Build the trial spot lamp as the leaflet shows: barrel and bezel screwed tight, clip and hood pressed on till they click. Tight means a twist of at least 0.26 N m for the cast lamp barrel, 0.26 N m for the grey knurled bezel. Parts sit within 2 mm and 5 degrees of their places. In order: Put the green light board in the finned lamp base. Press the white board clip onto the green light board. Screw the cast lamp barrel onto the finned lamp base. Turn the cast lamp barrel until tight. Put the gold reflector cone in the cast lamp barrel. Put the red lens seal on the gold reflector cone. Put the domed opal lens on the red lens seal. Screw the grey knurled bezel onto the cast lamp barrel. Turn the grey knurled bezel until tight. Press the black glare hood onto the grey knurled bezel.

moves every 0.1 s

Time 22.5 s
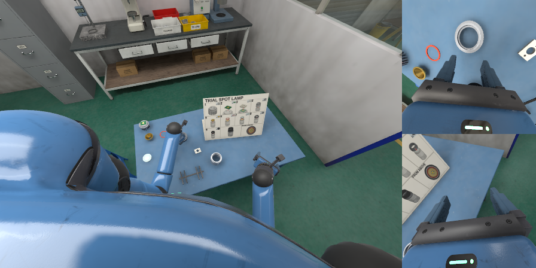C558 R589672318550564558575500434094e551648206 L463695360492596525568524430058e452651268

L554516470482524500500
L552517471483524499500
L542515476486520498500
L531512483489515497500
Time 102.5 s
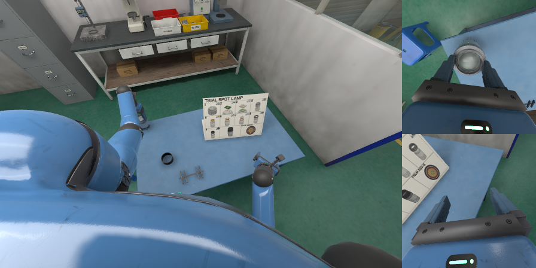C558 R589673319550564558576500434094e551648207 L392684400500600501597501476064e423620328

L500511500499557500500
L499511499499559500500
L500511499499559500500
L500510500499559500500
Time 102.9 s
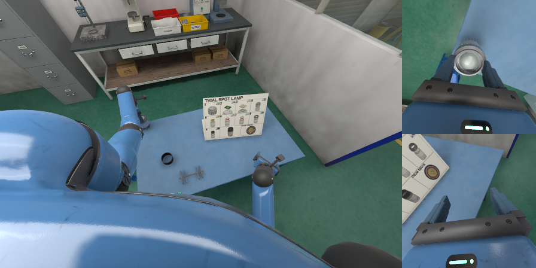C558 R589673319550564558576500434094e551648207 L392685400500600501544501410064e423620327

L500510500499559500500
L500510500499558500500
L500510500499558500500
L500510500499559500500
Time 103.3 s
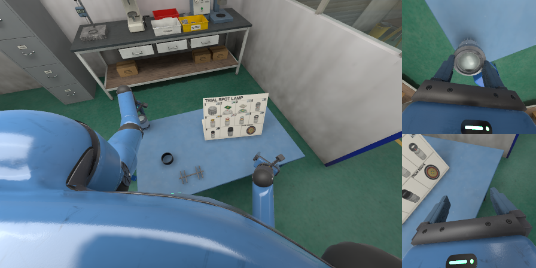C558 R589673319550564558576500434094e551648207 L392685400500600500458500409064e424620327

L500510500499559500500
L500510500500559500500
L500510500500559500500
L500510500499559500500
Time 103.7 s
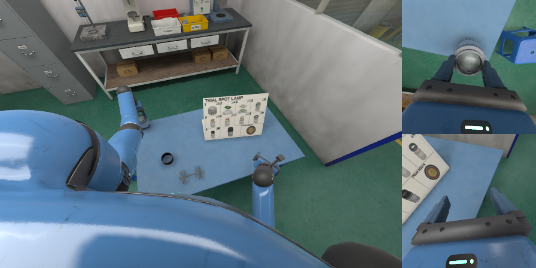C558 R589672319550564558576500434094e551648207 L392685400500600501406500466064e423620327

L500510500499559500500
L500510500500559500500
L500510500500559500500
L500510500500559500500
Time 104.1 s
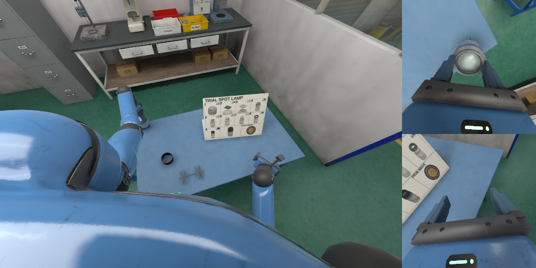C558 R589672319550564558576500434094e551648207 L392685400500600500414500551064e423620328

L500510499500559500500
L500510499500559500500
L500510499500559500500
L500510499500559500500
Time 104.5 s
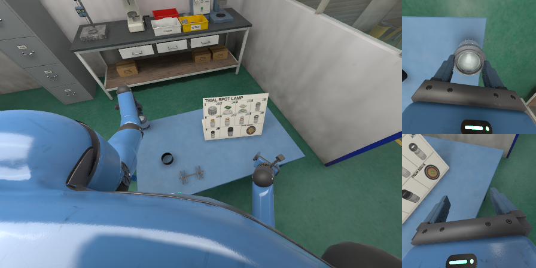C558 R589672319550564558576500434094e551648207 L392685400500600500487500599064e423620327

L500510499500559500500
L500509499500556500500
L500504499500538500500
L500499499500519500514
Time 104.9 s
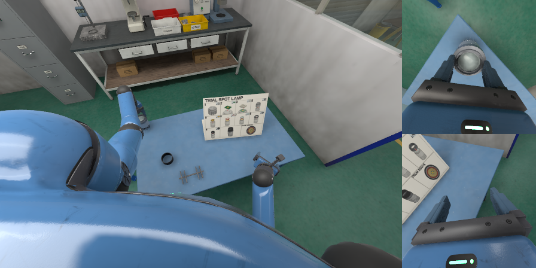C558 R589672318550564558576500434094e551648206 L392685399500600500567500574064e424620326

L500498499500507500511
L500497500500502500500
L501498499
hold
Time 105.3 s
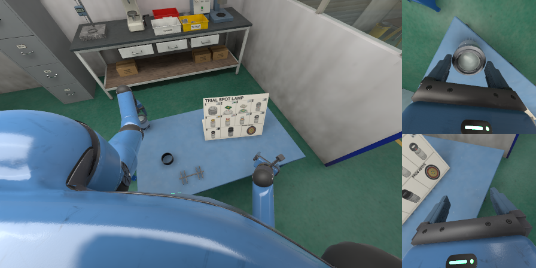C558 R589672318550564558575500434094e551648206 L392684399500600500572500569078e424621326

hold
hold
hold
hold
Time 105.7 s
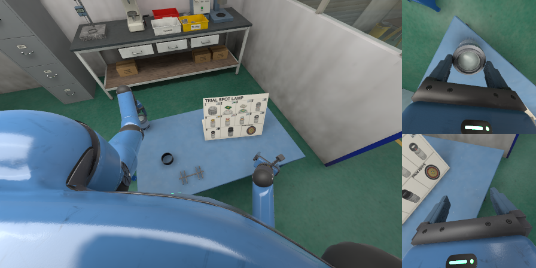C558 R589672318550564558576500434094e551648206 L392684399500600500572500569075e424621325

hold
hold
L500499500500475500500
L500499500500450500500
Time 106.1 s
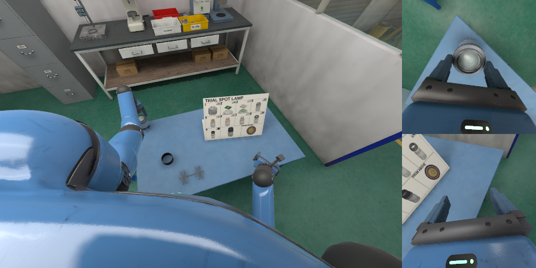C558 R589672318550564558576500434094e551648206 L392684399500600500568500573075e424621326

L500500500500443500500
L500500500500443500500
L500500500500442500500
L500499500500441500500
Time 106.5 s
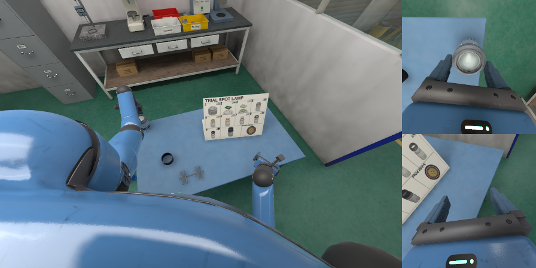C558 R589672318550564558576500434094e551648206 L392684399500600500476500597075e424621325

L500499500500442500500
L500500500500442500500
L500500500500442500500
L500500500500442500500
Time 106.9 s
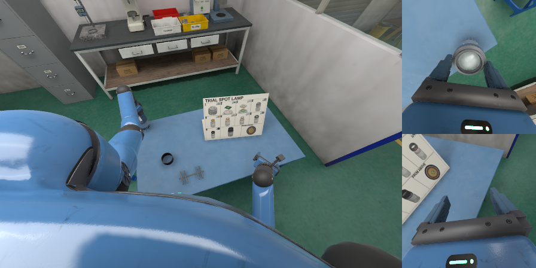C558 R589672318550564558576500434094e551648206 L392684399500600500409500542075e424621326

L500500500500442500500
L499500500500442500500
L499499500500442500500
L500499500500442500500
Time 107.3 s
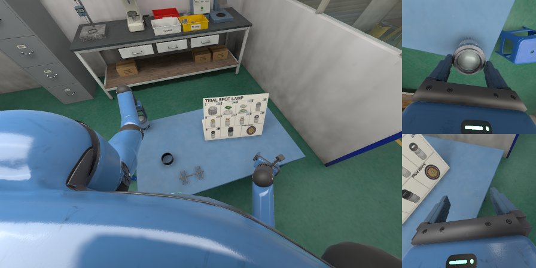C558 R589672318550564558576500434094e551648206 L392684399500600500410500456075e424620326

L500500500500442500500
L500500499500442500500
L500500499500442500500
L500500500500442500500
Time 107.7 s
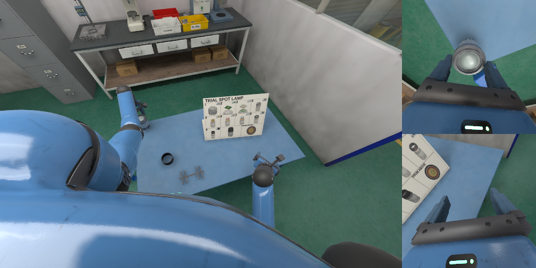C558 R589672318550564558576500434094e551648206 L392684399500600500479500402075e424620326

L500500500500442500500
L500500499500442500500
L500500499500442500500
L500500500500442500500
